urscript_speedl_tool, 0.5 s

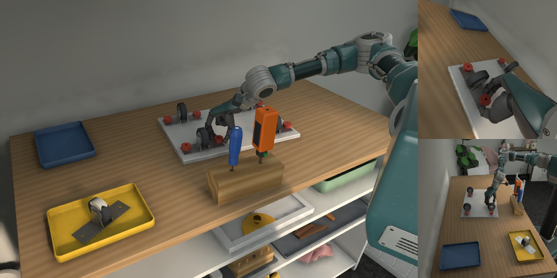R 46 518 827, -4 100 -9, -86 1 52, 28, tips 15 26 124, 24 70 125, 7 69 125, -10 40 65, -22 39 58. Base. Camera 557, 1 54 84, 100 -3 0

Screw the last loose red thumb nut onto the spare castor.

speedl(in_tool([0.003, 0.001, 0.001, -0.12, 0.00, 1.12]), a=5)
rq_move(241)
set_thumb([0.008, 0.063, -0.030])
set_index([-0.005, -0.035, -0.011])
set_middle([-0.002, -0.033, -0.013])
set_ring([-0.001, 0.001, -0.009])
set_little([0.003, 0.002, -0.008])
set_base([0.000, 0.000, 0.000])
